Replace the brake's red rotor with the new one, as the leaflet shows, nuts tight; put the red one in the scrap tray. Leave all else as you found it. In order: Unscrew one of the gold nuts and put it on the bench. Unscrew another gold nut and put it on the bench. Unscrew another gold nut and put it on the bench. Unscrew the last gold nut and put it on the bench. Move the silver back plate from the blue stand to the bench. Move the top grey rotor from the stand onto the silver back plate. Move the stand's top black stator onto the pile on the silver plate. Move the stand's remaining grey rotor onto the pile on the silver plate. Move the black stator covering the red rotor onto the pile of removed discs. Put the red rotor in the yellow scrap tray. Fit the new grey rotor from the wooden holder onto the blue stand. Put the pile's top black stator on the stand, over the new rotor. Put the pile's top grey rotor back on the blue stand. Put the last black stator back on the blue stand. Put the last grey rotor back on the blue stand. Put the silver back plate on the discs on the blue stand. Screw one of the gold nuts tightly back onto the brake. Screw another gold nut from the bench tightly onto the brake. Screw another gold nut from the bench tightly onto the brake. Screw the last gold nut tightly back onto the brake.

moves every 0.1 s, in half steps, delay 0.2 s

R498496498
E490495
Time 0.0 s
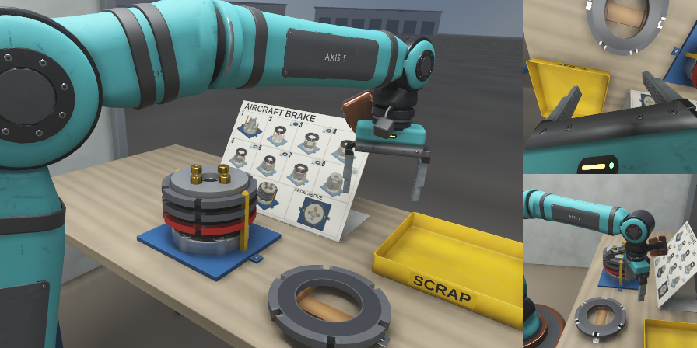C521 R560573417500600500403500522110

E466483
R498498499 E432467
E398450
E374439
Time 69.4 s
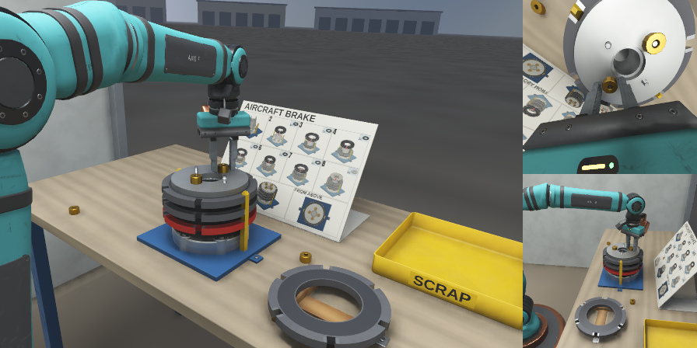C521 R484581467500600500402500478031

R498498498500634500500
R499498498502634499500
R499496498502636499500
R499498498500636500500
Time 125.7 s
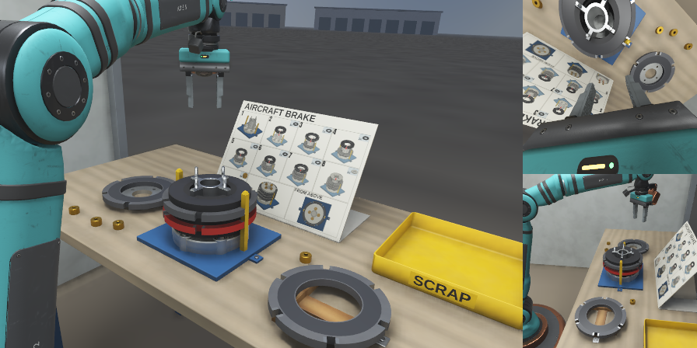C521 R474550483500600500401500486055

R579558410
R567582422
R551602440
R534614460
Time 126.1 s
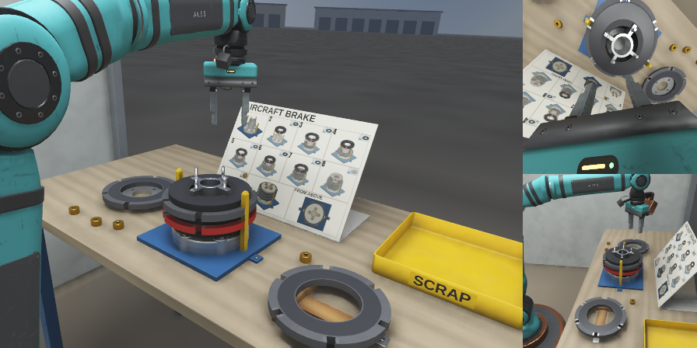C521 R489557467500600500401500486055

R517610476
R506600489
R501584496
R500574498
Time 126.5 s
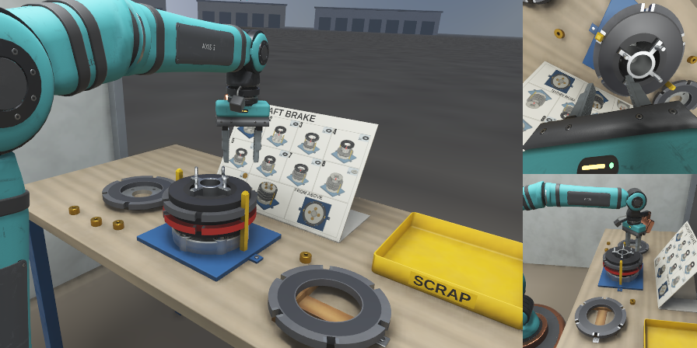C521 R495576460500600500401500486055

R498562500
R498548498
R498530498
hold
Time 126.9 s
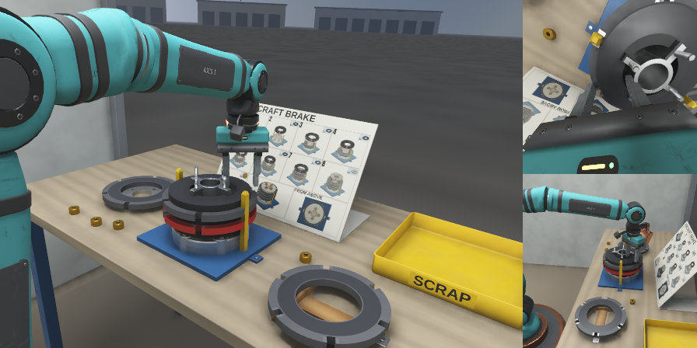C521 R495589460500600500401500486055

hold
hold
R498498500
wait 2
R496498497
R494498497500500500460
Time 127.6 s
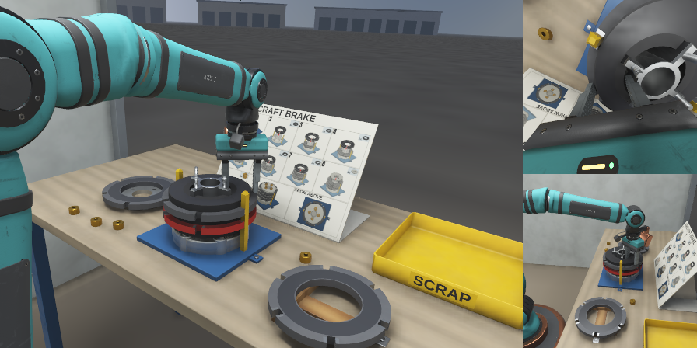C521 R495592460500600500401500486055

R494498497500500500460
R496498497500500500460
R498498498500500500490
R498496498500500500490
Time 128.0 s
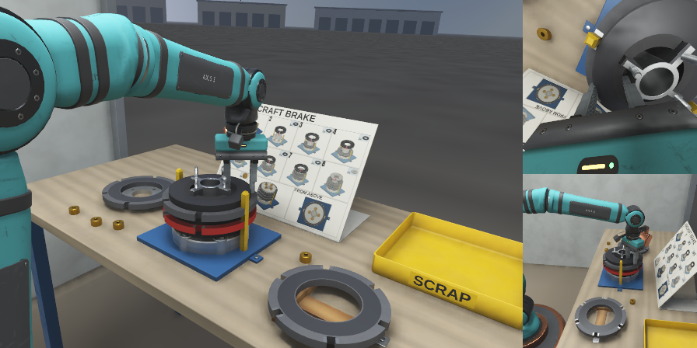C521 R495592460500600500401500487044

R498486498500500500490
R498474498
R498456498
R498444498
R498436500
R498434500
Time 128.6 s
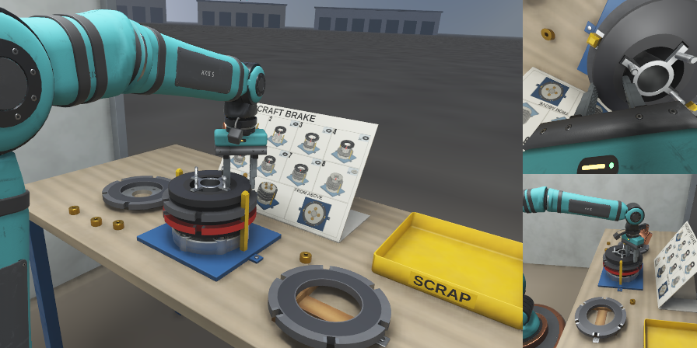C521 R495588460501600500401501486044

R498436500
R496438501
R484446512
R466454530
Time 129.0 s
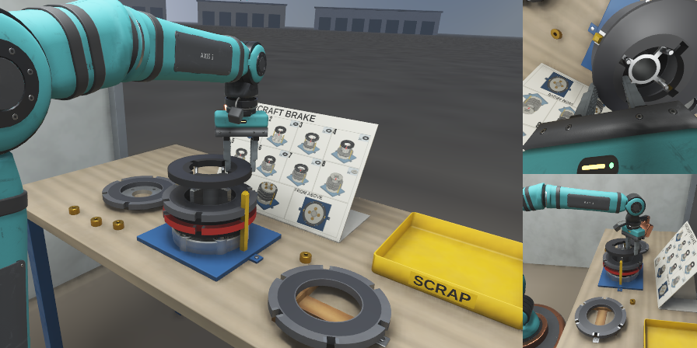C521 R495578460501600500401501486044

R440470558
R420484580
R406496594
R402502596
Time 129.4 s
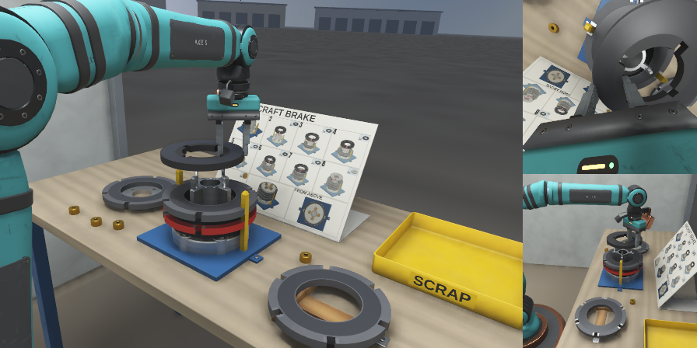C521 R488571467501600500401501487044

R400508598
R402514596
R404522596
R405530594
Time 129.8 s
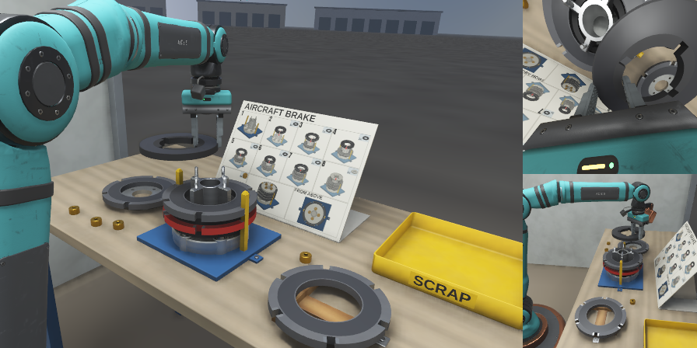C521 R472573484501600500401501487044

R407540592
R411552589
R418568582
R426582573
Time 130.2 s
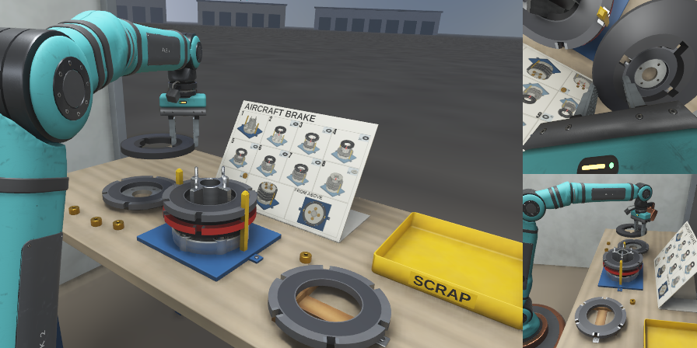C521 R456579500501600500401501487044

R437598560
R451608548
R467612532
R483604518
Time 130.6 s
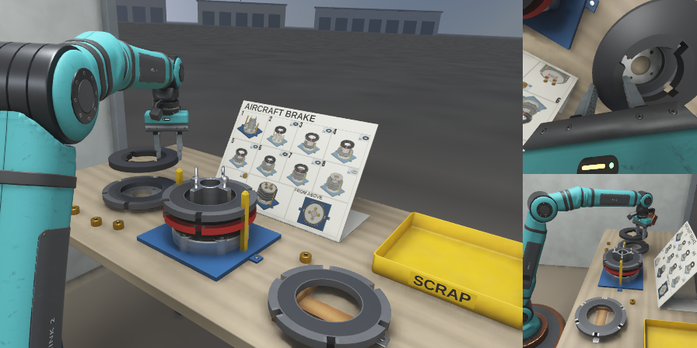C521 R443594513501600500401501487044

R493582505
R498552500
R500524498
hold
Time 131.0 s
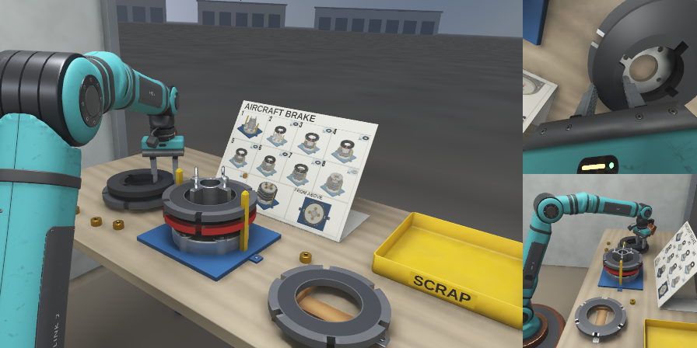C521 R440612517501600500401501487044

hold
hold
hold
R500498498500500500512
hold
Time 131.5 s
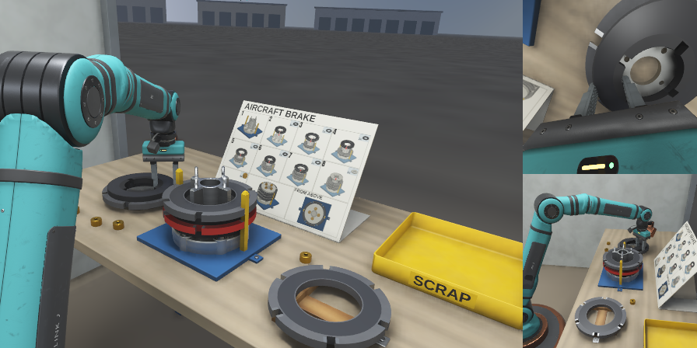C521 R440615517500600500401500486044

hold
hold
R500492498
R501480496
R501458496
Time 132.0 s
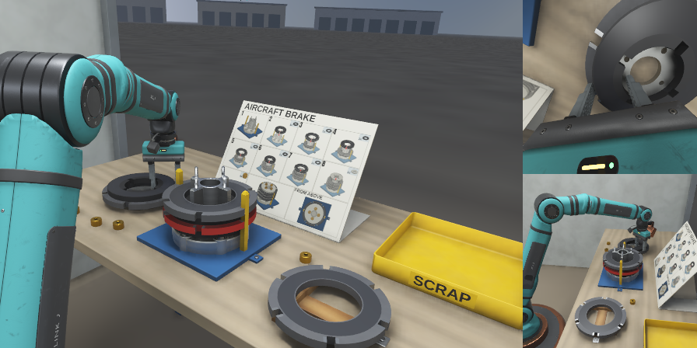C521 R440615517500600500401500486056

R501434496
R503408496
R507382495
R512366487
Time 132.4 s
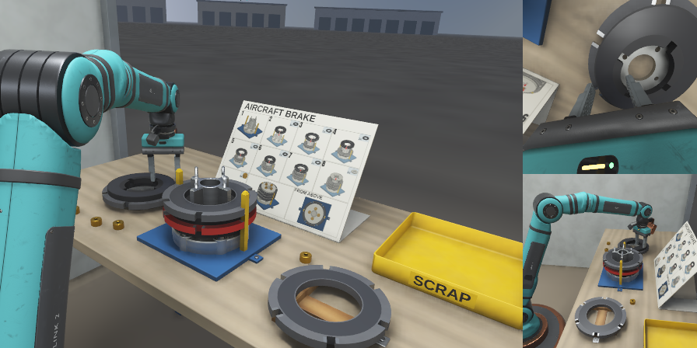C521 R440607517500600500401500486056

R517358482
R524360475
R533364468
R544372458
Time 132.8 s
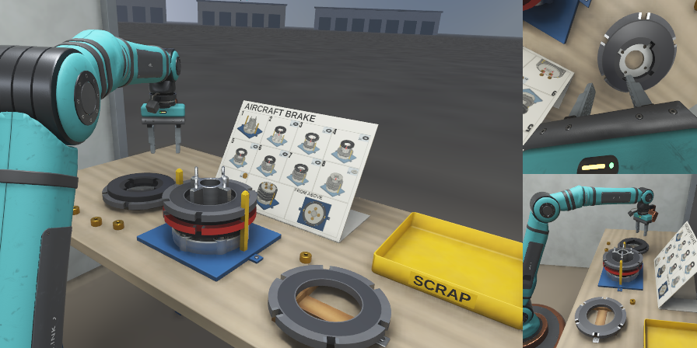C521 R441585515500600500401500486056

R556378445
R566392434500500500504
R577408424
R586426415
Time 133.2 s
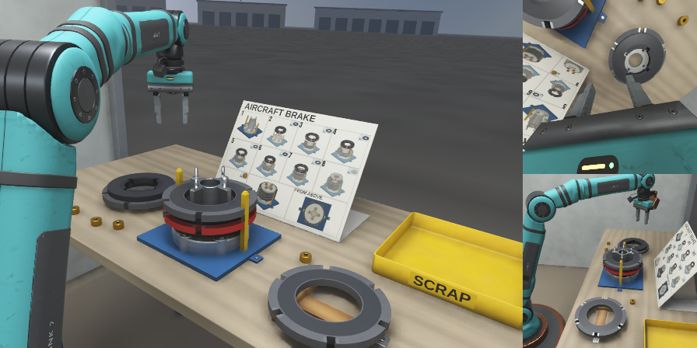C521 R449563508500600500401500486056

R593444408
R598464404
R600480403
R602496401
